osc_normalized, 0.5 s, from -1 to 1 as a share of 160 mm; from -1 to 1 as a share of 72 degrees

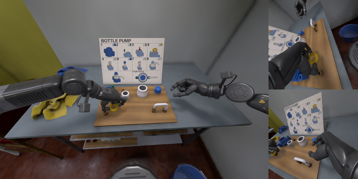R 467 -226 115, 0 82 -57, 100 1 0, 13, tips 15 27 124, 15 67 126, 7 44 74, -10 40 66, -21 39 60. L 421 80 58, 0 0 -100, -32 95 0, 25, tips 16 -19 107, 17 -73 107, 6 -44 65, -10 -40 58, -21 -40 52. Base. Head -3 37. Camera 149 -5 463, 70 -4 -71, -5 -100 1

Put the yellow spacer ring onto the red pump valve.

[0.002, 0.001, -0.001, 0.000, 0.000, 0.000, 0.74, 0.000, 0.000, 0.000, 0.000, 0.000, 0.000, 0.000, 0.000, 0.000, 0.000, 0.000, 0.000, 0.000, 0.000, 0.000, 0.554, 0.217, 0.187, -0.001, -0.001, 0.040, 0.79, 0.000, 0.000, 0.000, 0.000, 0.000, 0.000, 0.000, -0.006, -0.009, -0.005, -0.010, -0.009, 0.000, 0.000, 0.000, 0.000, 0.000, 0.000, 0.000, 0.000]
